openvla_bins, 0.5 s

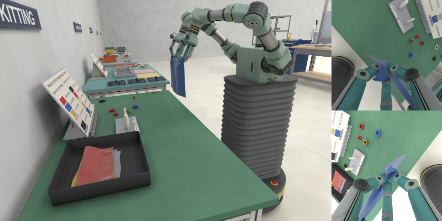R 53 -338 1269, -37 89 25, 90 28 32, 1, tips 0 -8 148, 7 6 148, -7 6 148. L 89 -283 1120, -37 89 25, -90 -28 -32, 0, tips 0 8 148, 6 -6 148, -5 -4 149. Base. Camera 481, -5 -93 -37

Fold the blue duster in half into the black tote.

127 128 128 128 128 127 31 128 128 128 128 128 128 128 128 128 127 128 128 127 128 128 37 128 128 128 128 128 128 128 128 128 152 171 128
